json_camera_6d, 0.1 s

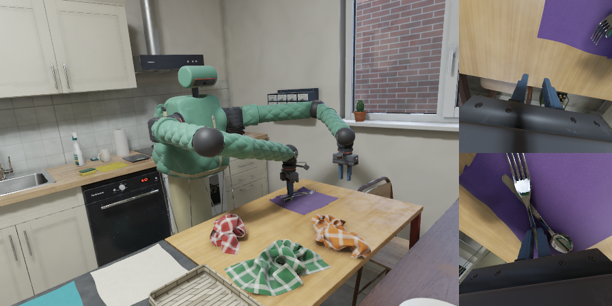R 305 204 1458, 8 97 23, 21 21 -96, 9. L 575 122 1445, 8 97 22, -63 -12 77, 30. Base. Camera 707, -8 -97 -23
{"right": {"position": [0.305, 0.204, 1.458], "rotation": [0.975, -0.125, 0.183, 0.206, 0.207, -0.956], "gripper": 0.009}, "left": {"position": [0.575, 0.122, 1.445], "rotation": [-0.776, 0.204, -0.597, -0.625, -0.125, 0.770], "gripper": 0.030}, "base": [0.000, 0.000, 0.000]}

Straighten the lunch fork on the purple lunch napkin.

{"right": {"position": [0.304, 0.193, 1.455], "rotation": [0.975, -0.127, 0.183, 0.206, 0.206, -0.956], "gripper": 0.000}, "left": {"position": [0.575, 0.122, 1.445], "rotation": [-0.776, 0.204, -0.597, -0.625, -0.125, 0.770], "gripper": 0.030}, "base": [0.000, 0.000, 0.000]}
